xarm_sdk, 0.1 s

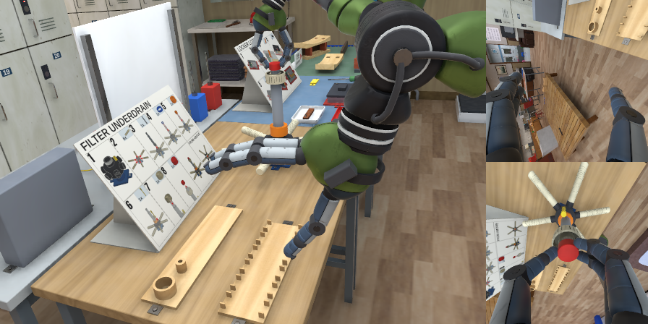R 449 -503 309, -5 7 -100, -96 -29 3, 23, tips 0 -21 145, 12 18 146, -12 21 146. L 356 223 316, 83 1 -56, -56 0 -83, 126, tips 0 75 145, 12 -74 147, -12 -74 147. Base. Camera 257 630 590, 24 -86 -45, -97 -22 -10
right.set_servo_cartesian([449.1, -503.4, 309.4, 178.3, 4.9, -73.0])
right.set_gripper_position(157)
right.move_thumb(0.0, -20.8, 145.0)
right.move_index(11.5, 18.3, 145.8)
right.move_middle(-11.5, 20.9, 146.1)
left.set_servo_cartesian([356.4, 222.9, 315.8, -124.1, 0.2, -89.7])
left.set_gripper_position(850)
left.move_thumb(0.0, 75.2, 145.4)
left.move_index(11.5, -74.0, 146.6)
left.move_middle(-11.5, -74.0, 146.6)
base.move(0.0, 0.0, 0.0)

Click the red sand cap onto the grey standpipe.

right.set_servo_cartesian([449.5, -503.1, 310.0, 178.4, 4.8, -73.0])
right.set_gripper_position(65)
right.move_thumb(0.0, -18.0, 144.3)
right.move_index(11.5, 16.7, 145.2)
right.move_middle(-11.5, 18.5, 145.5)
left.set_servo_cartesian([356.2, 223.4, 315.7, -124.0, 0.2, -89.7])
left.move_index(11.5, -74.1, 146.5)
left.move_middle(-11.5, -74.1, 146.5)
